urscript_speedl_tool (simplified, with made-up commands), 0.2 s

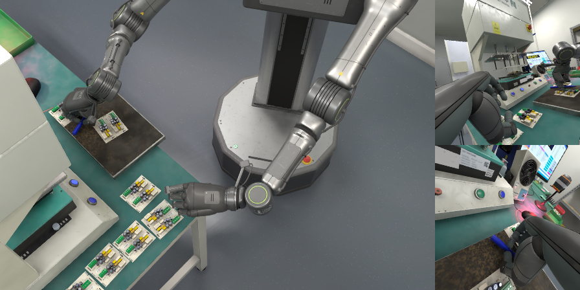R -427 1312 846, 0 100 0, -97 0 25, 0, tips 21 43 127, 22 69 129, 8 53 75, -12 49 68, -26 49 61. L -104 1225 561, -66 69 31, 75 60 26, 14, tips 20 -33 128, 21 -79 129, 7 -52 89, -12 -48 79, -26 -47 71. Camera 1329, 1 86 50, 100 -1 0

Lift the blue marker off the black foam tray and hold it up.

right: speedl(in_tool([0.011, -0.035, -0.101, 0.03, 0.12, -0.15]), a=5)
right: rq_move(254)
right: set_thumb([-0.001, 0.007, -0.001])
right: set_index([0.001, -0.005, 0.001])
right: set_middle([0.000, 0.005, -0.005])
right: set_ring([-0.002, 0.006, -0.004])
right: set_little([-0.002, 0.005, -0.005])
left: speedl(in_tool([0.000, 0.000, 0.000, 0.00, 0.00, 0.00]), a=5)
left: rq_move(223)
left: set_thumb([0.000, 0.000, 0.000])
left: set_index([0.000, 0.000, 0.000])
left: set_middle([0.000, 0.000, 0.000])
left: set_ring([0.000, 0.000, 0.000])
left: set_little([0.000, 0.000, 0.000])
